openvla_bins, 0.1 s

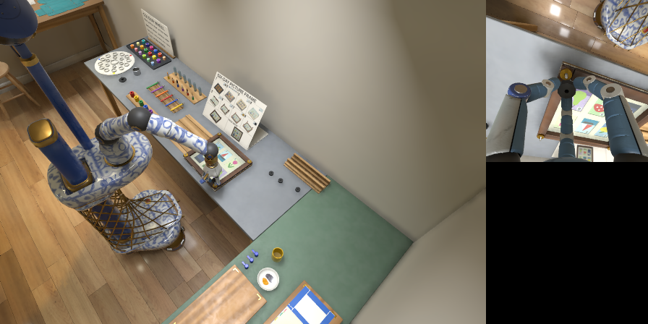R -150 94 1509, -1 58 82, -52 -70 49, 23, tips 0 -19 146, 17 9 146, -17 9 146. Base. Camera 2186, 0 -59 -81

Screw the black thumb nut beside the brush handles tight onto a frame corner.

128 128 128 128 128 128 14 128 128 128 128 128 128 128 128 128 128 128 128
